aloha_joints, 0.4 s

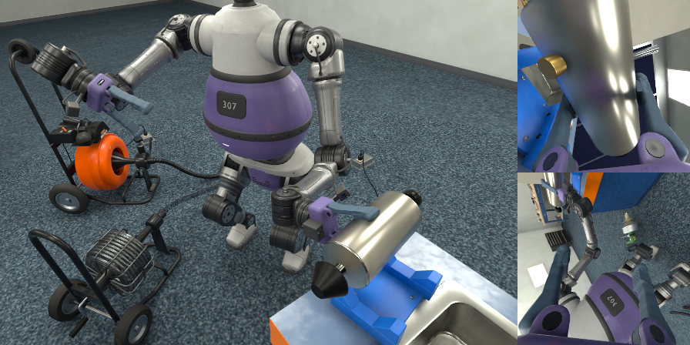R joints 67 11 -36 76 -83 99 59, 518 0 243, -28 74 -61, -12 -66 -74, 100. L joints 18 17 -2 89 -83 -72 -12, 537 549 140, 28 93 25, -8 -24 97, 91. Torso joints 143. Camera 955 587 575, -68 -43 -59, -50 87 -5
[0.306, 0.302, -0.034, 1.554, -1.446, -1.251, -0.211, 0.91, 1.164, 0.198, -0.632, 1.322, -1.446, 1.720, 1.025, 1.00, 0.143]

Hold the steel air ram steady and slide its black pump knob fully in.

[0.381, 0.211, 0.131, 1.625, -1.056, -1.268, -0.550, 0.81, 1.160, 0.202, -0.630, 1.331, -1.445, 1.720, 1.026, 1.00, 0.144]
